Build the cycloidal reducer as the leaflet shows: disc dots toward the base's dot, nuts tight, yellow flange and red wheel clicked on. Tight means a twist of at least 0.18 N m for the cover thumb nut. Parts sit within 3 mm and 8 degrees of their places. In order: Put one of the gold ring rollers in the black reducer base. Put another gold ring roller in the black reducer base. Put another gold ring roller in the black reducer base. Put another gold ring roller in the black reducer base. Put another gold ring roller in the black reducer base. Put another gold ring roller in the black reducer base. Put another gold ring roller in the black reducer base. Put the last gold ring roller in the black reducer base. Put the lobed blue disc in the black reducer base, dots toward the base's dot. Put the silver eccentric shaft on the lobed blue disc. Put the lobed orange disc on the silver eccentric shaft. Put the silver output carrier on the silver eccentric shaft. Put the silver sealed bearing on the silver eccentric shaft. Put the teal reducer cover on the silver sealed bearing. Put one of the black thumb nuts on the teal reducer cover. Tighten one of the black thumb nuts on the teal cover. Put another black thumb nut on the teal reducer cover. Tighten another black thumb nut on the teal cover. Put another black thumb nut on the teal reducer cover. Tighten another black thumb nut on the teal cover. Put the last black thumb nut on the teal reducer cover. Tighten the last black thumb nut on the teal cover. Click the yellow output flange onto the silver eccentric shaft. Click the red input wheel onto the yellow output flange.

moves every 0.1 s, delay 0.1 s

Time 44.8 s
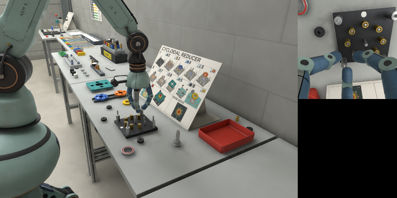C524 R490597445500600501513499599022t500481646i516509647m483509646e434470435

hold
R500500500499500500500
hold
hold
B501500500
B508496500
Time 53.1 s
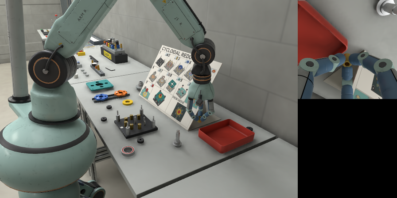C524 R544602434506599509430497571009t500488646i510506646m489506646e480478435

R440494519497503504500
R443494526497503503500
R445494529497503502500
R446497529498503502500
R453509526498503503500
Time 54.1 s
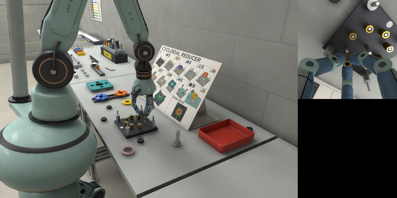C524 R495606452500600500437500578009t500488646i510505646m489506646e458467445

hold
R500500500
hold
R501503500
R501507499
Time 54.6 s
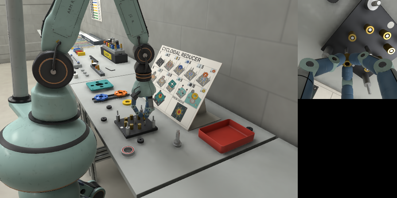C524 R495608452500600500437500578009t500488646i510505646m489506646e460467445

R500511498
R500513499
R500514499
R500512499
R499507500
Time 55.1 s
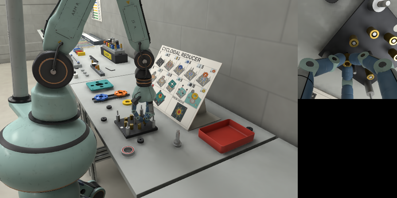C524 R495614452500600500437500578009t500488646i510505646m489506646e466471447

R500502500
hold
hold
Rt500508496i491495495m509494494
Rt500503499i497498499m503498499
R500495500t500499500i501501500m499501500
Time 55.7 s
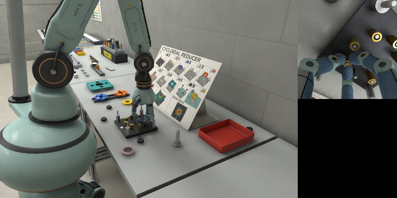C524 R495616451500600500437500578009t500488646i510505646m489506646e468472447

R500490500t500497500i503502500m497502500
R500488500t500495500i504502500m496502500
R500490500
R500494500i503502500
Rm499501500
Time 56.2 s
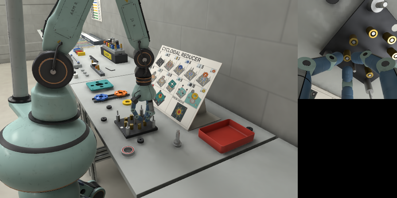C524 R495612451500600500437500578018t500483646i514508647m485508646e463469446

Rt500499500
Ri501501500
hold
R501495501m499500500e501495500
R502486502e502485500
R502477502501500499500e502477499
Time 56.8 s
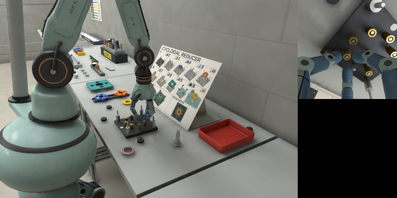C524 R495610452500600500437500578021t500481646i516509646m484509646e462468446

R502474502e502474499
R502474501e502474499
R500478500e506476500
R498484499e512479501
R497493498499500501500e517486502
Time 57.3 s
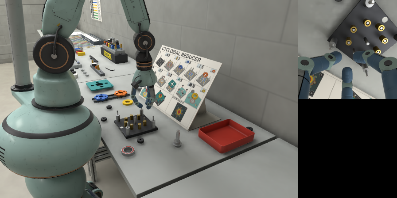C524 R496597452501600501437500578022t500481646i516509646m483509646e463454445

R498499498
R498502498
hold
hold
hold
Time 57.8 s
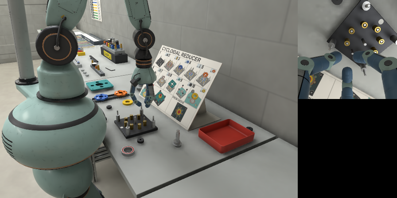C524 R495595451500600500437500578022t500481646i516509646m483509646e468451446

R506493508500498500500t500499500
R511486513500495500500
R516477520501493499500
R521470527501491498500
R525465533501490498500
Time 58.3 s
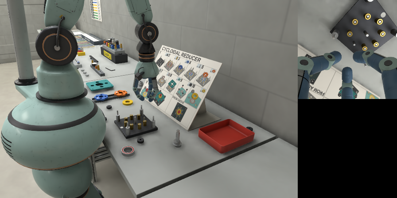C524 R499589457501600500432500574022t500481646i516509646m483509646e463449446

R527463535501489498500
R528462536501488498500
R528461536501488498500
R528461536501489499500
R528462536501489498500
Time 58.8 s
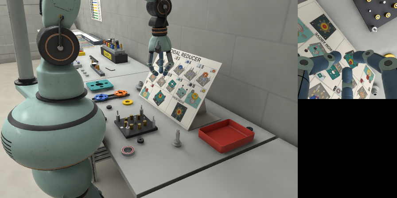C524 R513569476505600502418502558023t500480646i516509646m483509646e455446447

R530464538501488498500
R531468539500488498500
R534475541500489499500
R536480544500490499500
R538487545500491499500
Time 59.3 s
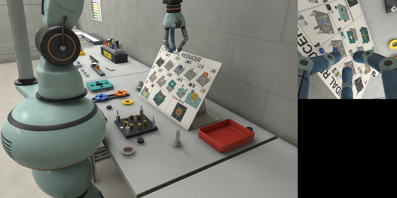C524 R529550497507600503408505539023t500480646i516509646m483509646e460449453

R539493546500491499500
R539499546500492500500
R538506545500493500500
R534522539500494500500
R528538530500495501500
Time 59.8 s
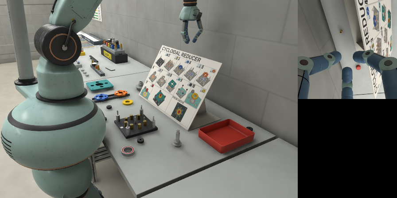C524 R549546522506600503403505523023t500480646i516509646m483509646e478465469

R517550517500497501500
R508557507500499501500
R503559502500500501500
R501556501
R500549500500500500500
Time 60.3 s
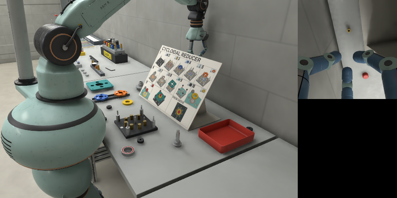C524 R558573531503600502402502518023t500480646i516509646m483509646e490485480

R500543500
R500540500
R500539500
R500538500
R500536500
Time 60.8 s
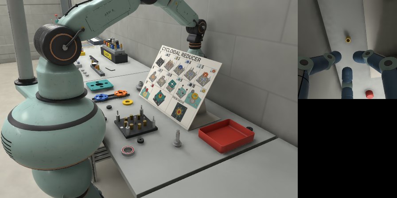C524 R558597532502600501402502518023t500480646i516509646m483509646e495496483

R500530500
R500522499
R500511500
hold
hold
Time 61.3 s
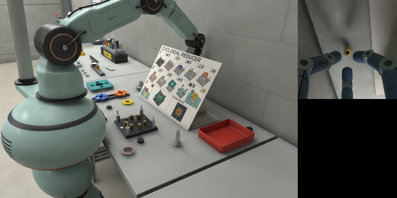C524 R558611532502600502402502518023t500480646i516509646m483509646e498504485

hold
R500507499
R501515498
R501518498
R501516499
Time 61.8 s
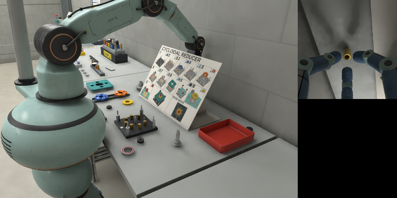C524 R558616531502600502402502518023t500480646i516509646m483509646e498506486

R500509500
hold
hold
hold
Rt500505500i496498500m504498500
hold
